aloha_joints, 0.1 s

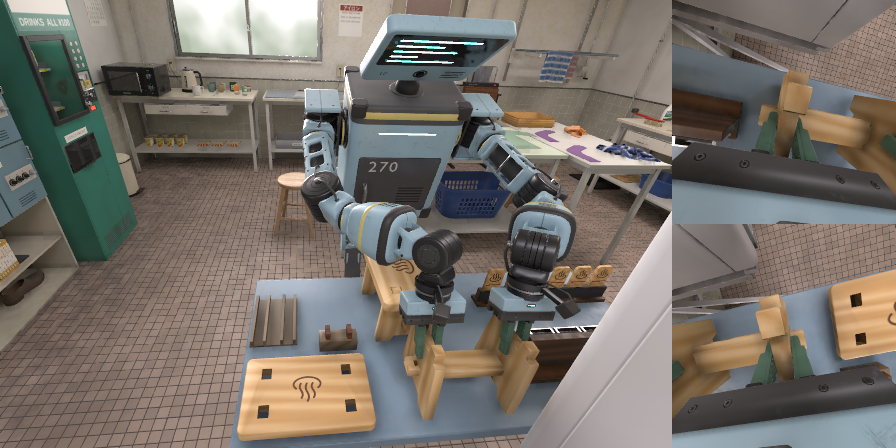R joints 92 5 -69 51 -125 83 42, 665 -67 140, 27 0 -96, 0 -100 0, 20. L joints 91 13 -69 58 -121 81 42, 665 110 137, 27 -6 -96, 0 -100 6, 20. Torso joints 470. Base. Camera 1069 -305 676, -85 10 -51, 9 100 4
[1.592, 0.235, -1.209, 1.020, -2.104, 1.415, 0.729, 0.18, 1.611, 0.087, -1.205, 0.894, -2.183, 1.454, 0.739, 0.18, 0.470, 0.000, 0.000, 0.000]

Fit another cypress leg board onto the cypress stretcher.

[1.593, 0.228, -1.210, 1.017, -2.105, 1.416, 0.734, 0.00, 1.612, 0.080, -1.206, 0.890, -2.184, 1.454, 0.743, 0.00, 0.470, 0.000, 0.000, 0.000]
